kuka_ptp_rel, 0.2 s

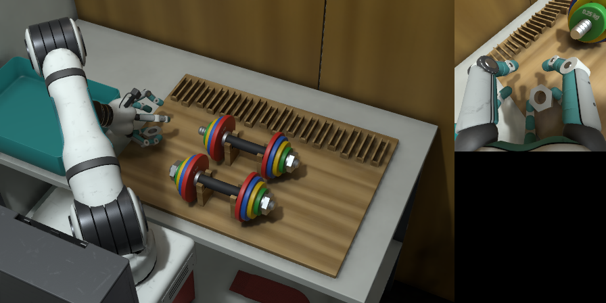R joints -47 58 97 -85 57 -47, 600 273 75, 72 -45 -53, -59 1 -81, 81, tips 0 -45 147, 43 -14 147, 28 41 147, -30 41 147, -43 -14 147. Torso joints 737. Base. Camera -482 -537 1354, 60 33 -73, 45 -89 -3

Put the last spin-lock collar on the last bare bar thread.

PTP_REL {A1 1.00, A2 -0.17, A3 -0.94, A4 3.16, A5 -0.17, A6 -17.30}
GRIP(64.1)
SET_middle({middle_x -0.6, middle_y -2.1, middle_z -0.6})
SET_ring({ring_x 0.8, ring_y -1.0, ring_z 0.0})
